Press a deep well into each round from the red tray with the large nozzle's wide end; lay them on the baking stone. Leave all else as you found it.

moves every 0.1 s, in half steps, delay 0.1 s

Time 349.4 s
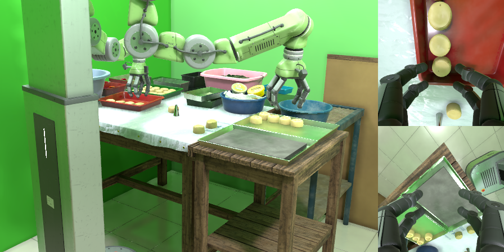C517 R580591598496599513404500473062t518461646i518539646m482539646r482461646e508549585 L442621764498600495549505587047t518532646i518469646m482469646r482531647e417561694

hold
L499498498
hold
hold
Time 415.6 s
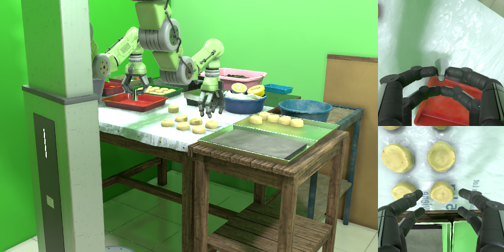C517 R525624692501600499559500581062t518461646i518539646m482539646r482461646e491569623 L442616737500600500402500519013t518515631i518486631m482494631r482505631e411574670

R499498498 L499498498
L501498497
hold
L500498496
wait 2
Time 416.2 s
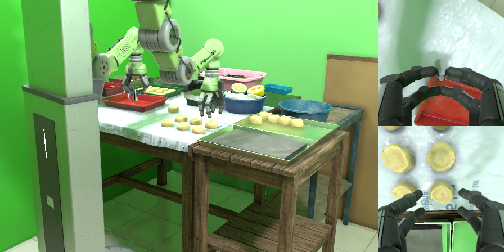C517 R524624692501600500559500581062t518461646i518539646m482539646r482461646e491569623 L442616737500600500402500519013t518515631i518486631m482494631r482505631e411574670

hold
R499510498t500502500i500498500m500498500r500502500
R500522500t500504500i500494500m500494500r500506500
R502532499t500501500i500498500m500498500r500502500
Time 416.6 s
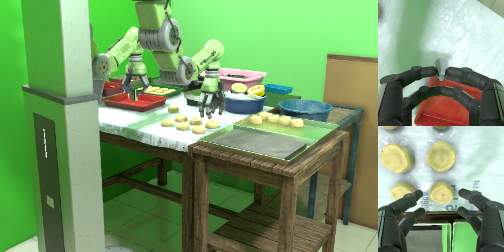C517 R524626692500600499559500581059t518463647i518537646m482537646r482463646e491569623 L442616737500600500402500519013t518515631i518486631m482494631r482505631e411574670

R502536499t500504500i500494500m500494500r500506500
R502534499t500501500i500501500m500501500r500499500
R499528498t500502500i500498500m500498500r500502500
R499524498t500507500i500495500m500495500r500505500
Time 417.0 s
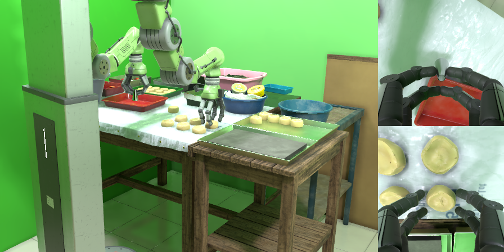C517 R525633692500600499559500581054t518465647i518535646m482535646r482466646e491569623 L442616737500600500402500519013t518515631i518486631m482494631r482505631e411574670

R498522496t500510500i500495500m500495500r500505500
R501512497t500505500i500495500m500495500r500505500
Rt500504500i500495500m500495500r500505500
Ri500495500m500495500r500505500
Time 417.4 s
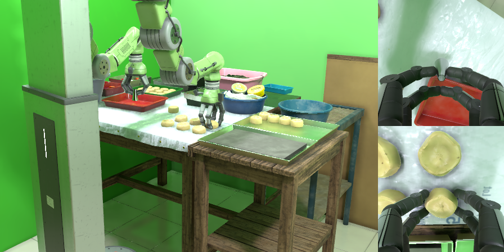C517 R525636692500600499559500581041t518472647i518529646m482530646r482470646e491570623 L442616737500600500402500519013t518515631i518486631m482494631r482505631e411574670

Rt500503500m500495500
Rt500504499i500495499m500495499r500505499
Rt500505499i500495499m500495499r500505499
Ri500495499m500495499r500505499
hold
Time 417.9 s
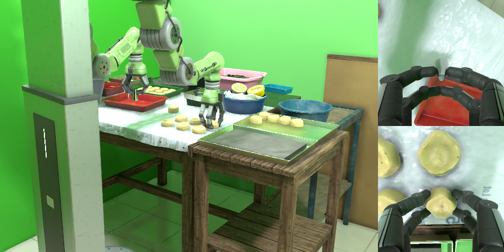C517 R525636692501600500559500581032t518477646i518524646m482526646r482475646e491570623 L442616737500600500402500519013t518515631i518486631m482494631r482505631e411574670

Rt500503499i500496499m500496499r500504499
Rt500502500i500497500r500503500
Ri500499500m500498500r500502500
Rm500499500r500501500
hold
R499496498m500499500r500501500
R499484498
R499470498
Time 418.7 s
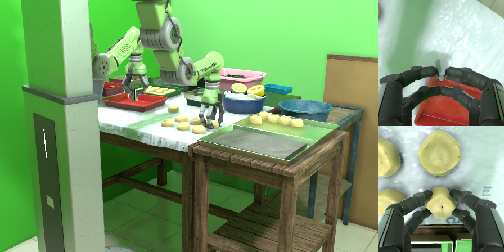C517 R525635692501600499559500581029t518478646i518523646m482525646r482476646e491570623 L442616737500600500402500519013t518515631i518486631m482494631r482505631e411574670

R499462498t500500501i500500501m500499500
R498464496t500500501
R499476498
Rt500501499m500498500
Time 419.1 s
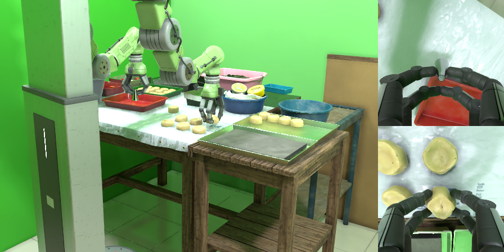C517 R525629692501600500559500581031t518478647i518524647m482525646r482476646e491570623 L442616737500600500402500519013t518515631i518486631m482494631r482505631e411574670

Rt500502499i500498499r500502500
hold
R503496496
R509488488
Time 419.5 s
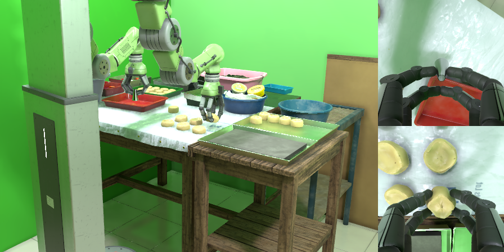C517 R525629692500600499559500581029t518478647i518523646m482524646r482476646e491569623 L442616737500600500402500519013t518515631i518486631m482494631r482505631e411574670

R519480476
R541480454
R562488434
R575494420
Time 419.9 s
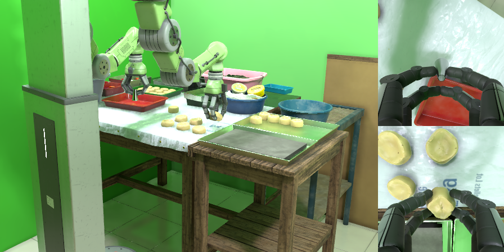C517 R531625685501600500559500581028t518479647i518523646m482524646r482477646e493571618 L442616737500600500402500519013t518515631i518486631m482494631r482505631e411574670

R577498416
R579498415
R576500415
R577498416
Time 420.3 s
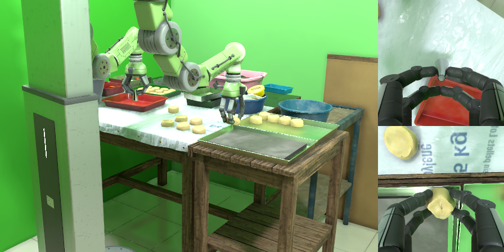C517 R550625665500600500559500581028t518479647i518523646m482524646r482477646e497573610 L442616737500600500402500519013t518515631i518486631m482494631r482505631e411574670

R579498415
R579498415
R577498416
R576498419
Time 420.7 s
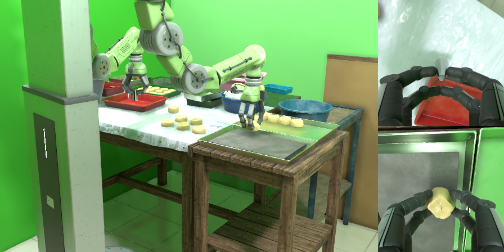C517 R565625650500600500558500581028t518479647i518523646m482524646r482477646e504572604 L442616737500600500402500519013t518515631i518486631m482494631r482505631e411574670

R571500422
R557502437
R542504452
R533508464
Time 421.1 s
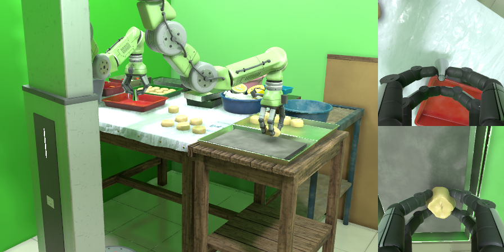C517 R579626635500600500559500581028t518479647i518523646m482524646r482477646e510570601 L442616737500600500402500519013t518515631i518486631m482494631r482505631e411574670

R524516473
R514524483t500496500i500503500m500503500r500497500
R505526493t500489500i500510500m500509500r500490500
R501516497t500484500i500514500m500513500r500486500
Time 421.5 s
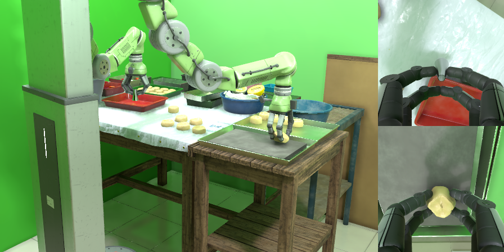C517 R584631630500600500559500581035t518475647i518526646m482526646r482474646e513569600 L442616737500600500402500519013t518515631i518486631m482494631r482505631e411574670

Ri500512500m500512500r500488500
Ri500508500
hold
hold
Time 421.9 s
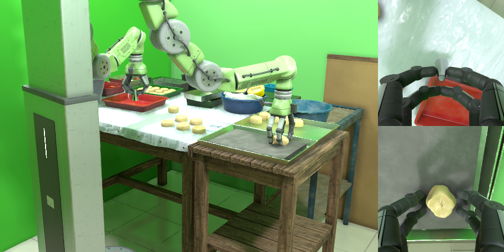C517 R584631630500600500559500581059t518462647i518537646m482538646r482463646e512569600 L442616737500600500402500519013t518515631i518486631m482494631r482505631e411574670

hold
hold
R498498501
hold
R497498499
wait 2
R497482499t500499500i500501500m500501500r500499500
R496466500
